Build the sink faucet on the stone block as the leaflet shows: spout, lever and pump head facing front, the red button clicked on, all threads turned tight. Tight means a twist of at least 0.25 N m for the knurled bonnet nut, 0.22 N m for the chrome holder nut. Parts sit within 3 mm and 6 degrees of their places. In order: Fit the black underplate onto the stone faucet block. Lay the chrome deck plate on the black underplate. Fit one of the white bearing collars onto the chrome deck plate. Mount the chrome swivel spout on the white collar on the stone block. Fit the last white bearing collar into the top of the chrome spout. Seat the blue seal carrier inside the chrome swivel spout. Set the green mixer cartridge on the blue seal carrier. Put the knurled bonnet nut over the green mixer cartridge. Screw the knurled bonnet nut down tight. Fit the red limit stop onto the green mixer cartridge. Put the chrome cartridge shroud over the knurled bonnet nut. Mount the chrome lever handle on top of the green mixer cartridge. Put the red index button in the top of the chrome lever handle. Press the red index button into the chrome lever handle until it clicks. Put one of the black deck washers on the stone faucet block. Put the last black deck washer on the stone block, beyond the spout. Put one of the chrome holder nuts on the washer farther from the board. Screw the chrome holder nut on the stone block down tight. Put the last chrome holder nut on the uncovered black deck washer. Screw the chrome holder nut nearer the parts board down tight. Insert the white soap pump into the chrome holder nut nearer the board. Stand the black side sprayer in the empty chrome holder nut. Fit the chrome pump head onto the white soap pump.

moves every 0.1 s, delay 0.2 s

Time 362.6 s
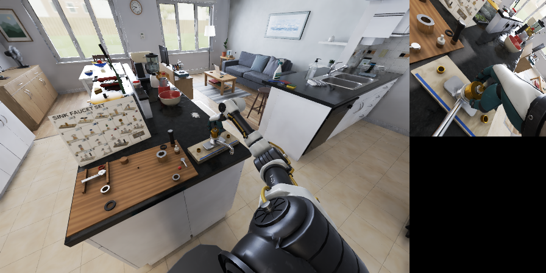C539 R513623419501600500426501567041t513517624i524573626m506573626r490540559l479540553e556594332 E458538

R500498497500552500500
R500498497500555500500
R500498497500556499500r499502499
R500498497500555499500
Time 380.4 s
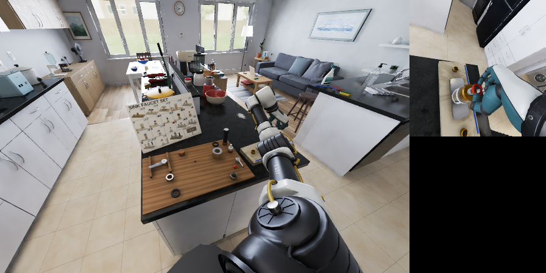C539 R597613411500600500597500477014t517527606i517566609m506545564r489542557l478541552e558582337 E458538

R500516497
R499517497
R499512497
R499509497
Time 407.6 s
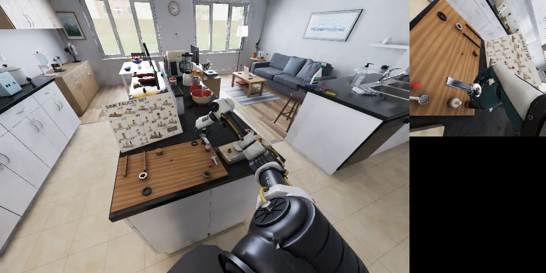C539 R494620406498598521400499496027t516525624i523569625m505566625r490543556l478542551e552598332 E458538

B483483500
B488488499
B493493500
hold
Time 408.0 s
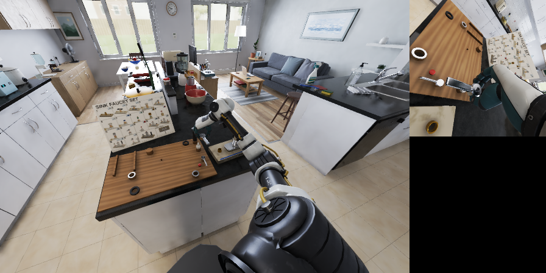C539 R494620406498598521400499496027t516525624i523568625m505566625r490543556l478542551e551598332 E458538

hold
R508492502
R520483503
R534474505500499500500
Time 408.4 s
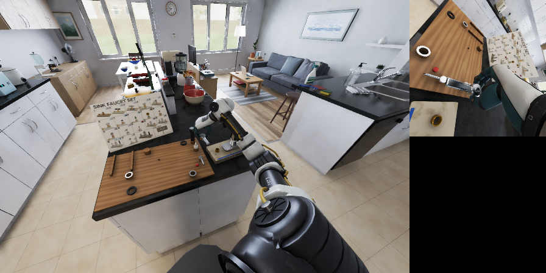C539 R494620405499598521400499496027t516525624i523568625m505565625r490543556l478542551e552598332 E458538

R541469506
R545467507500499500500
R545470507500499500500
R548481508500498500500t501529490m501488495
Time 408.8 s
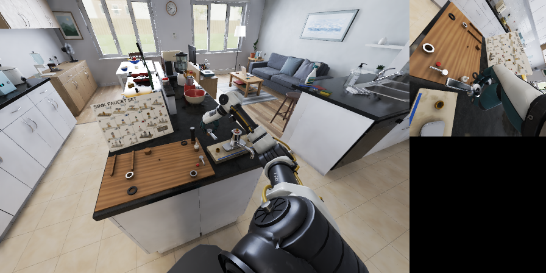C539 R506611408499598521400499495027t516525624i523568625m505565625r490543556l478542551e561589333 E458538

R550494509
R551504509499499499500
R549506508499499499500
R539505505
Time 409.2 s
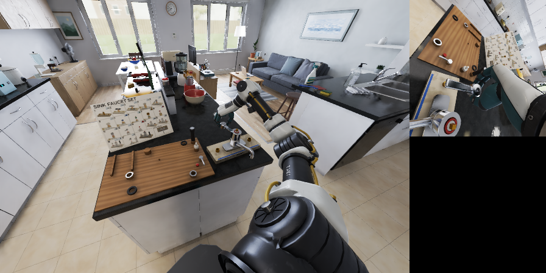C539 R525604412498598521400499493027t514525624i523568625m507566625r490543556l478542551e570577332 E458538

R527503503500499499500
R514501500
hold
Rt504528490
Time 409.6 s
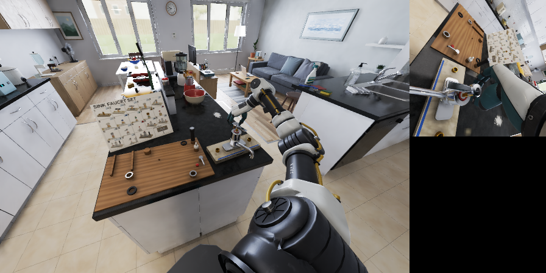C539 R542607415498598520400500492027t514525624i523568625m507566625r490543556l478542551e571574332 E458538

hold
hold
hold
hold
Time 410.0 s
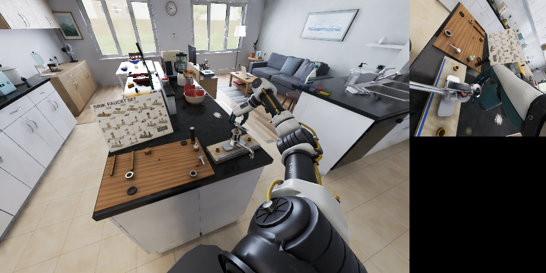C539 R543607415499598520400500492027t514525624i523568625m507566625r490543556l478542551e571574333 E458538

R500498497
hold
R500498498501500500500
hold
hold
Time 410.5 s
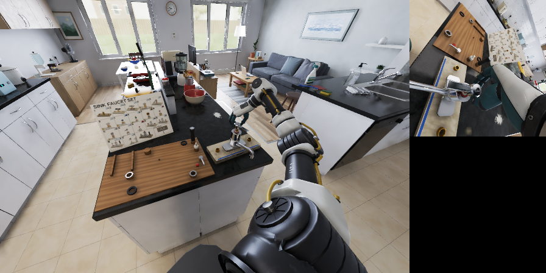C539 R543607415499598520400500492027t514525624i523568625m507566625r490543556l478542551e571574333 E458538

Rt504529491
R500499497500502500500
R501501497500505500500
R501503497500506500500
